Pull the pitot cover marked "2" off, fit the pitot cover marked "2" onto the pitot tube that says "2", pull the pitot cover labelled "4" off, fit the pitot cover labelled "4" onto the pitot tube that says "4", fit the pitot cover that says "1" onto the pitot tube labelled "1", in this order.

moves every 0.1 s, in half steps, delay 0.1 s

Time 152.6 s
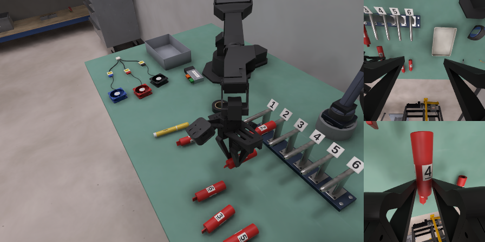C543 R524625341499597475551479417023 L569570305501600499546499411066

R556448442477500490500
R549450471481500494500
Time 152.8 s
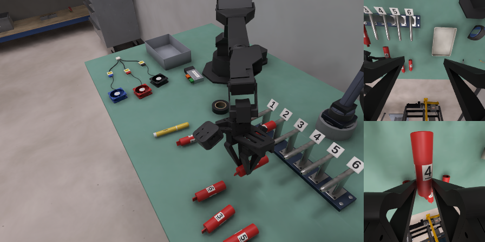C543 R529621331503594466550469419023 L569570305501600499546499411066

R541450490
R526454497
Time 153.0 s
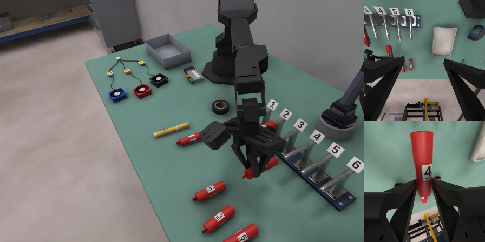C543 R532620329505593463549466420023 L569570305501600499546499411066

R512452501
R504448498
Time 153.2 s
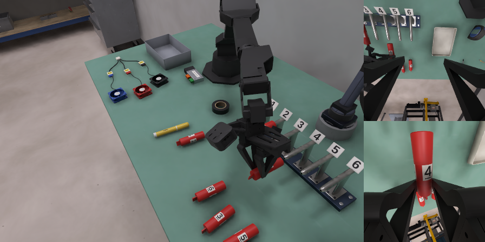C543 R536620329506593463549465420023 L569570305501600499546499411066

hold
hold
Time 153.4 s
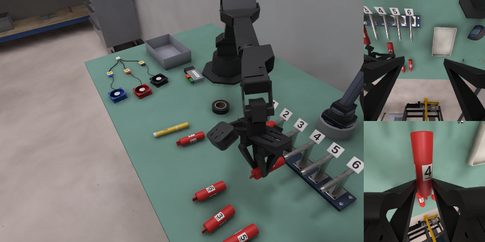C543 R537620329506593463549465420023 L569570305501600499546499411066

R508452499
R516454502490500499500
R537454506490496499500
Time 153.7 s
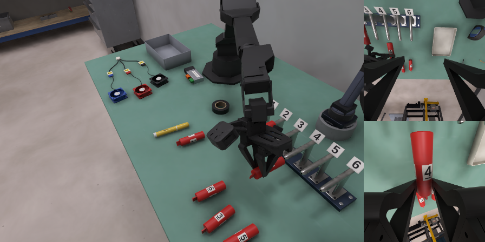C543 R537620329506593463549465420023 L569570305501600499546499411066

R561454510492494497500
R588454519492490497500
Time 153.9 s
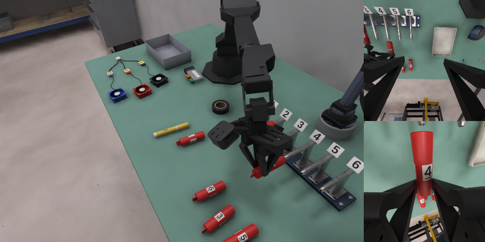C543 R537620330506593463549465420023 L570570305501600499546499411066

R607456525493488495500
R618454532493486495500
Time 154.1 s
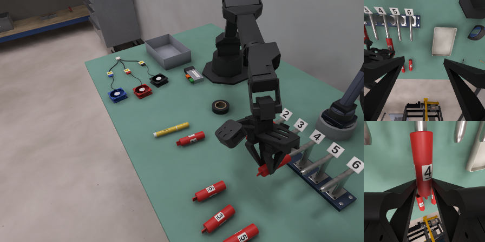C543 R542621332507593463550465421023 L570570305501600499546499411066

R628454537
R629456539491484495500
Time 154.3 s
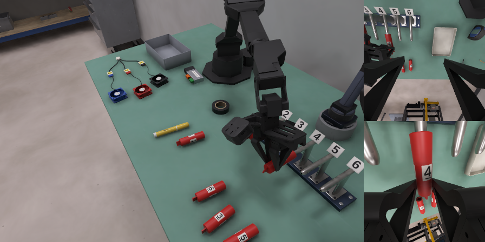C543 R545620334507593464549465421023 L569570305501600499546499411066

R620456536
R595456529490488497500
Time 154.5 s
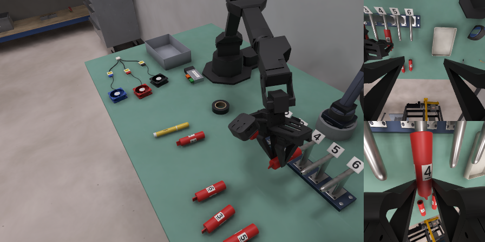C543 R550620336508593464550465421023 L569570305501600499546499411066

R576456520
R574456519492488499500
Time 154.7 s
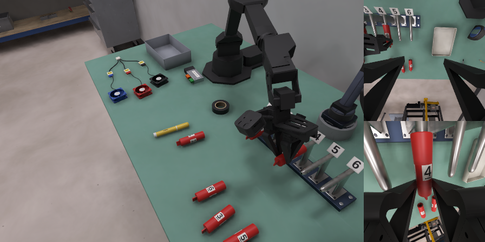C543 R552620337508592463549464421023 L570570305501600499546499411066

hold
hold
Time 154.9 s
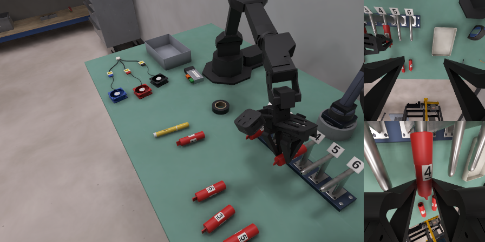C543 R552620337507592462548463420023 L570570305501600499546499411066

R541460508494492499500
R512462499492496497515
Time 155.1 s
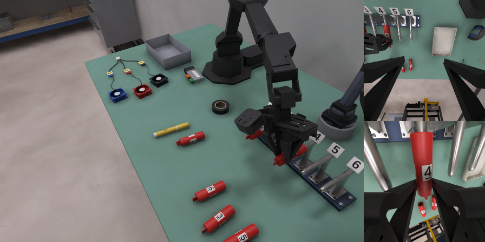C543 R552620337507592461548463420023 L570570305501600499546499411066

R506462497492498497500
hold
